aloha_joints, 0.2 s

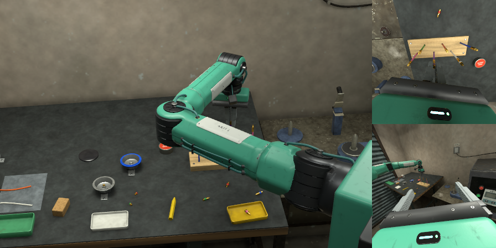R joints 28 22 -1 134 -92 73 -17, 468 -104 393, 29 96 -7, 96 -28 4, 110. L joints 64 85 -67 81 -92 87 -161, 493 694 147, 0 0 -100, -38 92 0, 7. Torso joints 657. Camera -932 -113 1280, 68 47 -57, 54 -84 -4
[1.122, 1.477, -1.176, 1.414, -1.602, 1.513, -2.817, 0.06, 0.494, 0.387, -0.016, 2.338, -1.606, 1.274, -0.294, 1.00, 0.657]

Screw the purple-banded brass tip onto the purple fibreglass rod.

[1.107, 1.479, -1.159, 1.416, -1.602, 1.510, -2.315, 0.20, 0.493, 0.387, -0.016, 2.337, -1.606, 1.274, -0.294, 1.00, 0.657]
